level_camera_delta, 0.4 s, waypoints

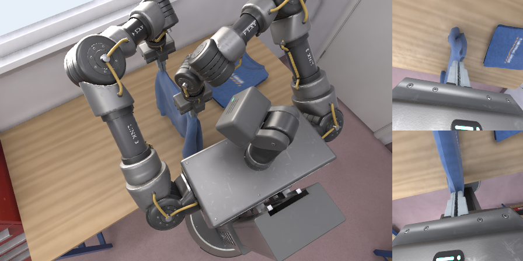R -21 664 362, -1 100 0, 86 1 51, 4. L -141 667 561, -1 100 -1, 85 1 52, 3. Base. Camera 1021, -2 91 41, 100 2 0

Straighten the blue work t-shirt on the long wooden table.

R500488501500500499496 L499489500500500500503 B500500500
